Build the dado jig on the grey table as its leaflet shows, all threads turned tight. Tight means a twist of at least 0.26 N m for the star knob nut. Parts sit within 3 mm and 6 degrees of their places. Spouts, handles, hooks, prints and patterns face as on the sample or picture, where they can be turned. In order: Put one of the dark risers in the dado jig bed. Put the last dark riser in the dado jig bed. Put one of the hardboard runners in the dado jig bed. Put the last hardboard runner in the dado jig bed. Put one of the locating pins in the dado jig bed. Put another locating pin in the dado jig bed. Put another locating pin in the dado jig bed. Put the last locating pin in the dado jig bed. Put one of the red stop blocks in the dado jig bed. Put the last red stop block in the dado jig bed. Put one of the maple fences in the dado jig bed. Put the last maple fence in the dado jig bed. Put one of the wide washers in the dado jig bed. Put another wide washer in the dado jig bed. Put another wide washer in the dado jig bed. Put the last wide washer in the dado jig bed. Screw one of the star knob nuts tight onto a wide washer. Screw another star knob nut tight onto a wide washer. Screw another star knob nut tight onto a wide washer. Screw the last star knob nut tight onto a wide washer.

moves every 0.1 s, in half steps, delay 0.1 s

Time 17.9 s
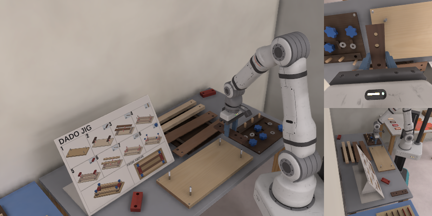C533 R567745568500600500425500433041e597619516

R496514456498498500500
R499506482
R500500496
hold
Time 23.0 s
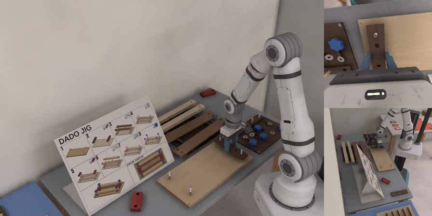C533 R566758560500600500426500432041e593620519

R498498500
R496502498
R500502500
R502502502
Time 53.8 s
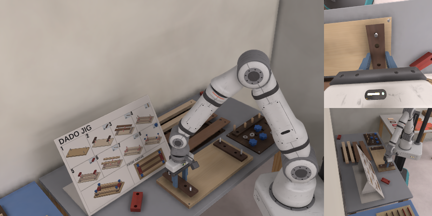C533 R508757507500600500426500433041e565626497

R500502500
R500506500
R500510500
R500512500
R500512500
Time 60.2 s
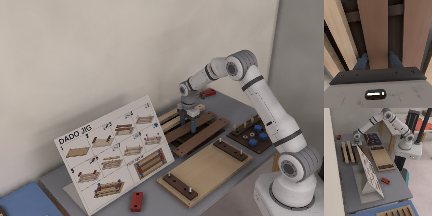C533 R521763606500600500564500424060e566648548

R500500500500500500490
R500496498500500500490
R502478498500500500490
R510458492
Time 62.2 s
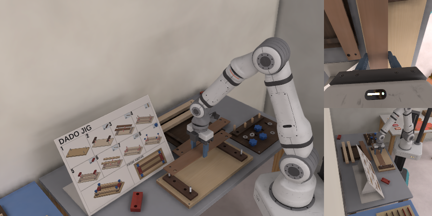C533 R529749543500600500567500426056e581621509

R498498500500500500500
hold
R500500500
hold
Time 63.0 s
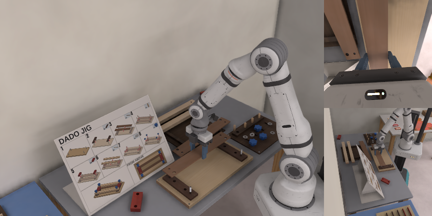C533 R529750543500600500568500426056e580621509

R500510500
R500510500
R500510500
R500512500
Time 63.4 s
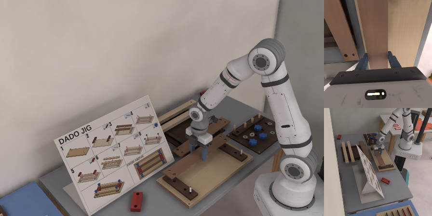C533 R529753543500600500568500426056e578622510

R500512500
R500510500
R500510500
R502510500
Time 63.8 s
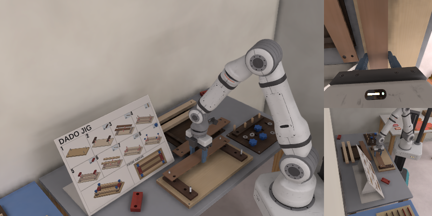C533 R529756543500600500568500427056e576623512

R502512500
R500510500
R500510500
R500510500
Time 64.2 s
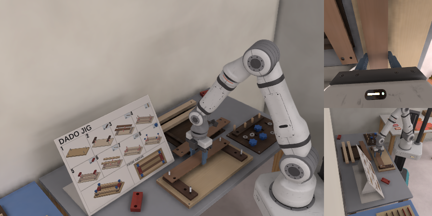C533 R529758543500600500568500426056e574624513

R500512500
R500498500500500500500
hold
R500496500502500498500
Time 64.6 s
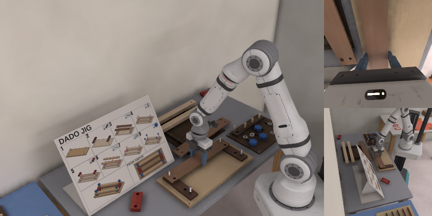C533 R529759543499600499568500426056e574625514

hold
hold
hold
R502500498
R502502496
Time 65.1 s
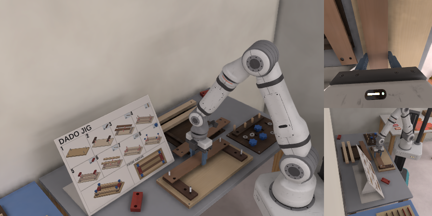C533 R529759543500600500568500426056e574625513

R498502500
R496500504
R500500500
R504500496
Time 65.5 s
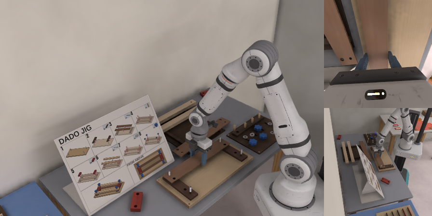C533 R529759543500600500568500426056e574625513

R502500500
R498498504
hold
R500500498500498500500
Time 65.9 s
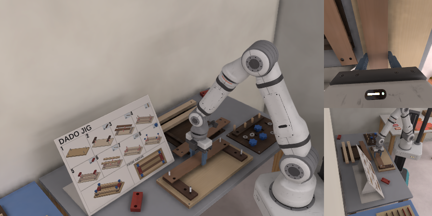C533 R529759543500600500568500426056e574625513

hold
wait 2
R500500500
R500506500
R500510500
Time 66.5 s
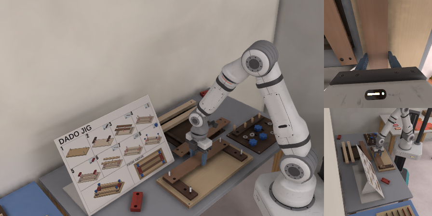C533 R529760543500600500568500427056e573625513

R500510500
hold
hold
hold
R500500500500500502513
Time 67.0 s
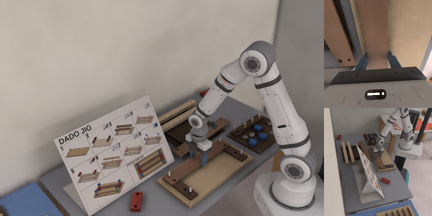C533 R529761543500600501568500427056e572626514

hold
hold
hold
R500490500
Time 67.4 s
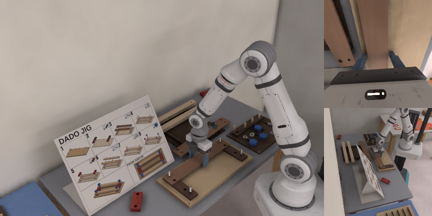C533 R529761543500600501568501427069e572626514

R500470500
R503454516
R510444545498498500500
R515454573
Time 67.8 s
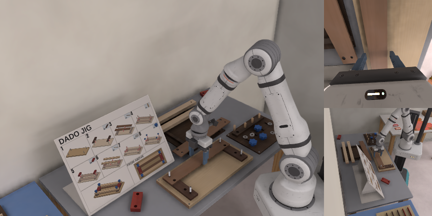C533 R529756544499600501568501427069e576623512

R518472593500498498500
R521488601502498498500
R521496605502496500500
R521502605
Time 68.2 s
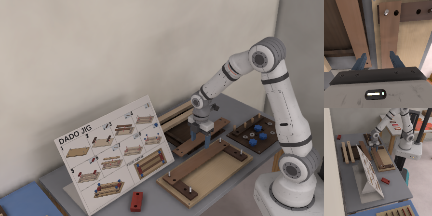C533 R533749562500600500569500428069e580624518

R521508605500498500500
R518518591500498498500
R513526567
R508524538
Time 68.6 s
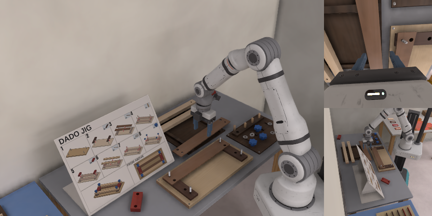C533 R537750583500600499570500429069e579629530

R503512516
hold
hold
hold
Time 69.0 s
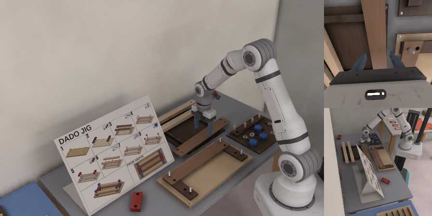C533 R538754588500600500571500429069e578632534

R500522498
R500542498
R498546500
R500536500
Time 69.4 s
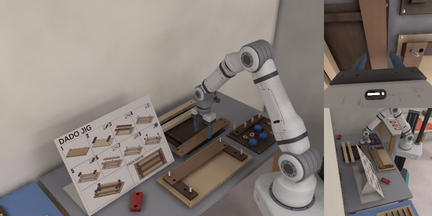C533 R538759588500600500571500429069e576634536

R502520498
hold
R500500500
hold
R500500500500500500460
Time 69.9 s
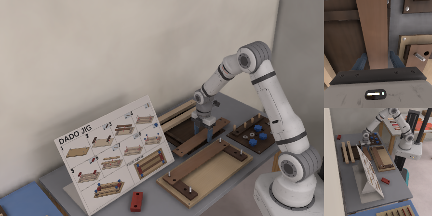C533 R538763588500600500571500429069e575636538

R500500500500500500460
R500500500500500500460
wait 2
R500498500500500500460
R500498500500500500490
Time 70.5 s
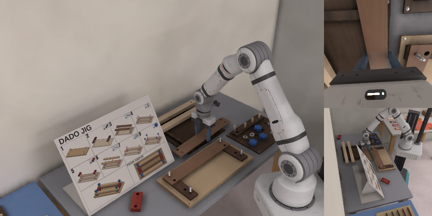C533 R538763588500600500571500429057e575636538

R500498500500500500490
R500496500500500500490
R500480500
R502460496
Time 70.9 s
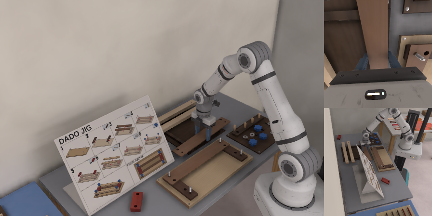C533 R538762588501600500571499429056e575636538

R509440478
R518430457
R523440433500502500500
R528460415
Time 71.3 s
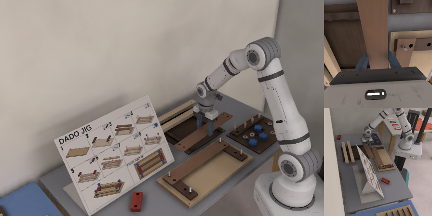C533 R540752584500600500571500429056e580629530

R526478405
R523488401500502500500
R517494399
R513496398498502500500
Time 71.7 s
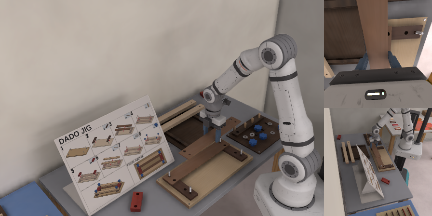C533 R545746564500600501569500428056e588621516

R507498398498502500500
R501500398
R495504398498502500500
R493508402
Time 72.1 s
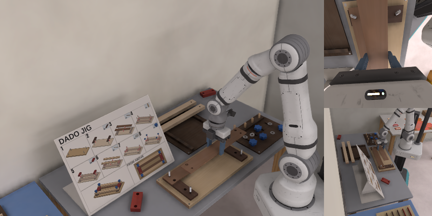C533 R547746543500600501569500427056e593617504

R492514422498502500500
R491518445
R493514472
hold
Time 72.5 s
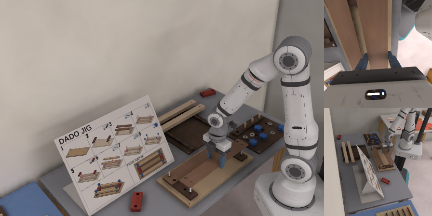C533 R545749525501600500568500426056e594616498

hold
hold
R500500500
R500504500
R500508500
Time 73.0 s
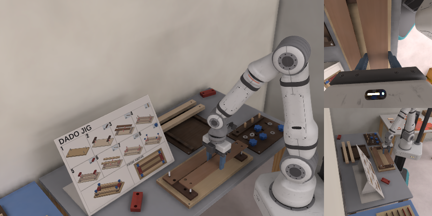C533 R545749525500600500568500426056e593616498

R500512500
R502512500
R502510500
R500510500
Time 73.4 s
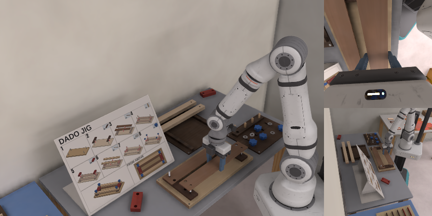C533 R545752525500600500568500426056e591617500

R500510500
R500512500
R500512502
R500496500502500498500
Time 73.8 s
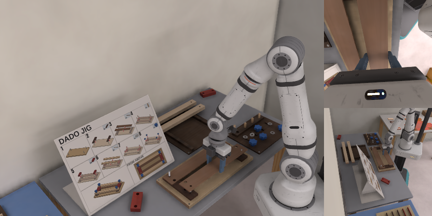C533 R545753525499600499568500426056e589617501

hold
hold
hold
hold
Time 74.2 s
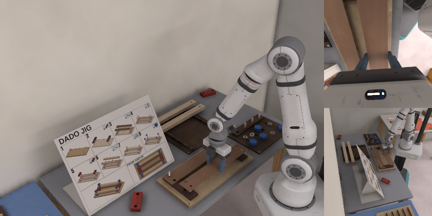C533 R545753525500600500568500426056e589617500

hold
R502500498
R502502498
R498500502
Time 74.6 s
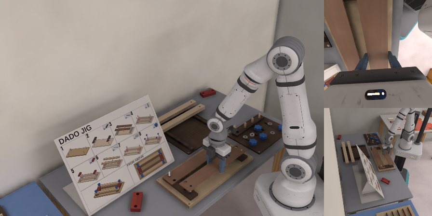C533 R545754525500600500568500426056e589617500

R496500506502500498500
R500500502
R506500496
R504498500
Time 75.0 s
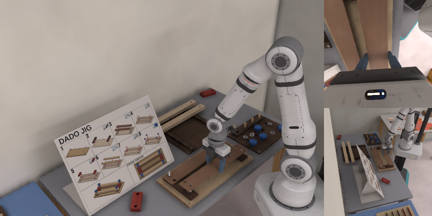C533 R545754525501600500567500426056e589617501

R498498504
hold
R500500500
R500500498
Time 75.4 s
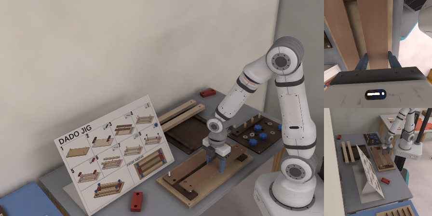C533 R545754525501600500567500426056e589617501

hold
hold
hold
R500502500
R500506500
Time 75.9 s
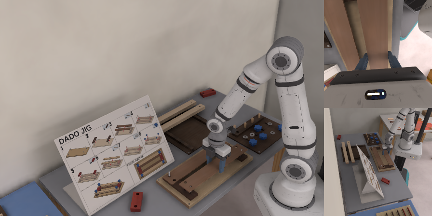C533 R545754525501600501568500426056e589617501

R500510500
R500510500
R500510500
R500510500
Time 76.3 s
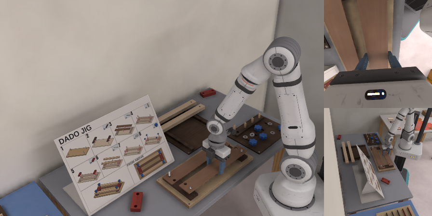C533 R545756525501600500568500426056e587618502

R500512500
R502512500
R502510500
R500510500
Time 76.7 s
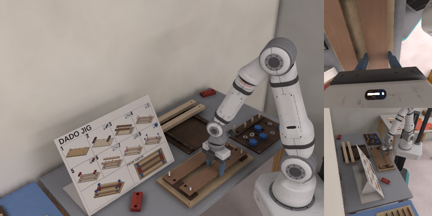C533 R545758525501600501567500426056e584619503

R500510500
R500512500
hold
R500498500500500500500
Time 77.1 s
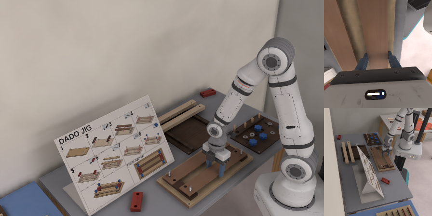C533 R545760525500600499567500426056e583619504

hold
hold
R500500500
hold
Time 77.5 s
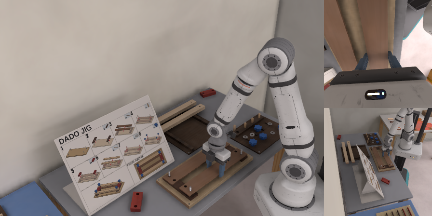C533 R545760525500600500567500426056e583619504

hold
R500500498502500500500
R502502496
R500502500
R498500504
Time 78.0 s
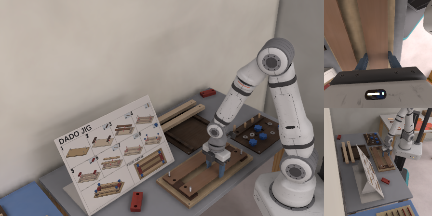C533 R545760525500600501567501426056e583619504

R500500502
R504500496
R502500500
R498500504
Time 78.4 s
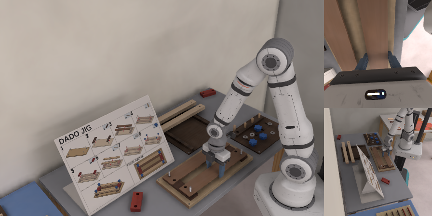C533 R545760525500600501567500426056e583619504

hold
R500498500
hold
hold
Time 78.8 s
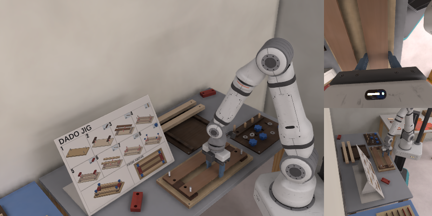C533 R545760525500600500567500426056e583619504

hold
R500502500
R500506500
R500506500
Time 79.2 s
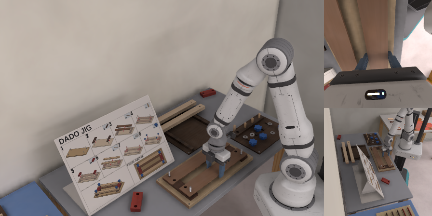C533 R545760525500600501567500426056e583619504

hold
hold
R500502498498500502510
R500502498498500502509
hold
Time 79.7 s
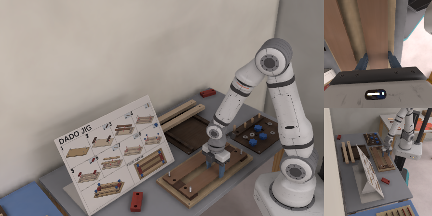C533 R545761525501600501567500426056e581620504

hold
R500496500
R500480500
R502460504
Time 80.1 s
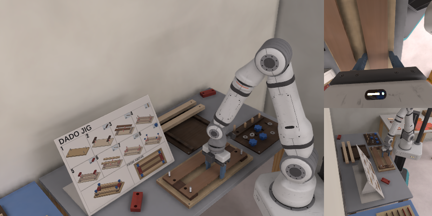C533 R545761525501600501567500426065e582620504

R515444523500512502500
R530440545500524500500
R545454566500532500500
R552474579500536500500
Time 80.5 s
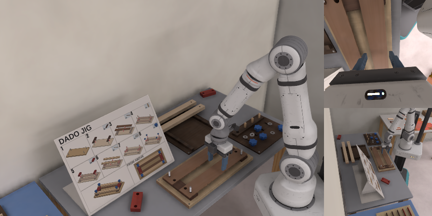C533 R548751530500600500561500421065e593616500

R556488583500538500500
R558492585500538498500
R558496585500538498500
R558498585500538498500
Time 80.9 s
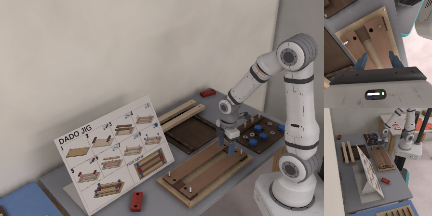C533 R558747544499600500541500409065e599616503

R558498587502538500500
R558498585502538498500
R558498585500538498500
R558498587500538498500
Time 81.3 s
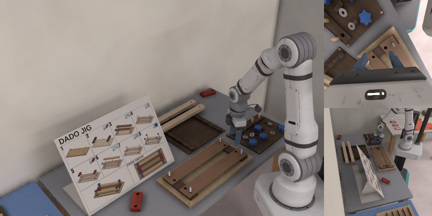C533 R570746562499600500514500401065e600617511

R558498587500538500500
R558498585502538500500
R558498585502538498500
R558498585500538498500
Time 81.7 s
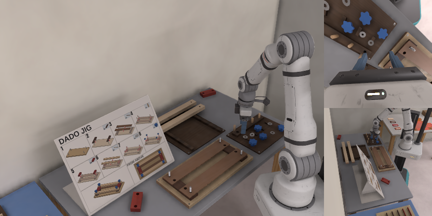C533 R584745582499600500483499402065e603620521

R558498585500536498500
R556498585500536500500
R556500583502538500500
R556502583502538498500
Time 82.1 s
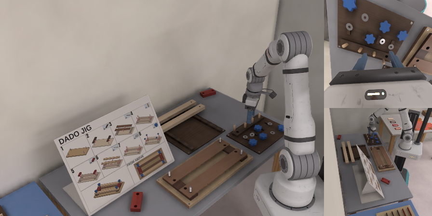C533 R596744600500600499457499410065e606624532

R558504583500538498500
R554508581500536500500
R545518566502530500500
R530524545502522500500
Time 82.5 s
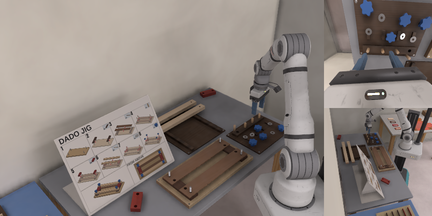C533 R607745616500600499436499423065e611631544

R513518523
R504506506500504500500
hold
hold
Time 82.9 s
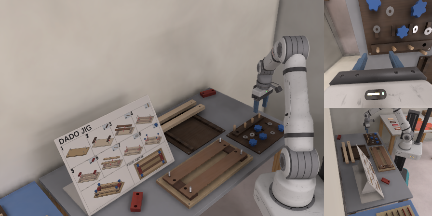C533 R612749624499600500426499433065e612635550

R500524500500500498460
R500546500500500498460
R500552500500500500460
R500540500500500500462
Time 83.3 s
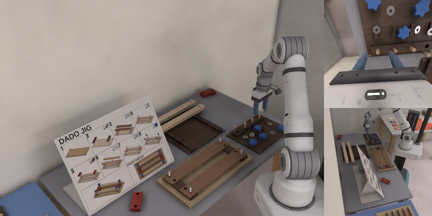C533 R612753624500600500426500433062e612637552

R500522498
R500508500
hold
hold
